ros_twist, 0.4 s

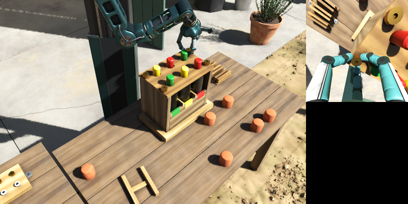R -50 389 293, 0 -1 -100, 79 -61 0, 23, tips 0 -21 151, 16 9 151, -17 10 152. Base. Camera 1038 324 1037, -69 -7 -72, -10 100 0

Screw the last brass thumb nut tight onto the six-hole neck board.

twist: {linear: {x: 0.000, y: 0.000, z: 0.000}, angular: {x: 0.00, y: -0.01, z: 0.58}}
gripper: {position: 0.026}
thumb: {thumb_x: 0.000, thumb_y: -0.015, thumb_z: 0.005}
index: {index_x: 0.016, index_y: 0.011, index_z: 0.006}
middle: {middle_x: -0.019, middle_y: 0.010, middle_z: 0.008}
cmd_vel: {linear: {x: 0.000, y: 0.000}, angular: {z: 0.000}}
